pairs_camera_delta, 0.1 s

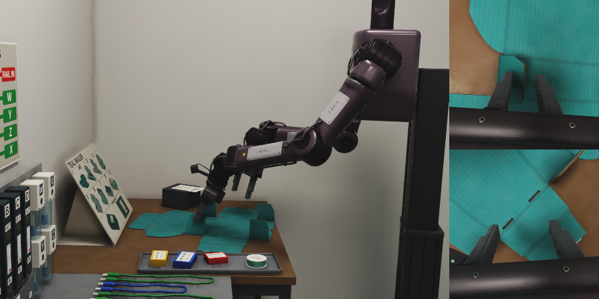R 62 155 2047, -26 95 19, -62 -32 71, 65. L -88 223 1892, -45 83 33, 17 -28 94, 30. Base. Camera 589, 3 -99 -16

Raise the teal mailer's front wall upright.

R: position x=+16 y=+0 z=-2 rotation rx=+1.6 ry=-5.7 rz=-2.1 | L: position x=-2 y=-16 z=-20 rotation rx=-3.0 ry=-0.8 rz=+1.0 | base forward=+0 left=+0 turn_left=+0.0
